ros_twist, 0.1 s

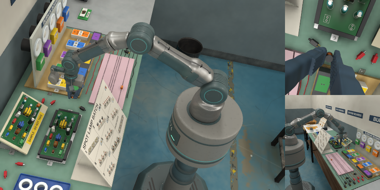R 651 -271 105, 0 -1 -100, 93 -36 0, 14. Base. Camera 771 1005 1523, -25 -64 -73, -96 22 15

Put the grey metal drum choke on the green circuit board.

twist: {linear: {x: 0.164, y: 0.127, z: -0.045}, angular: {x: 0.00, y: 0.00, z: 0.00}}
gripper: {position: 0.011}
cmd_vel: {linear: {x: 0.000, y: 0.000}, angular: {z: 0.00}}
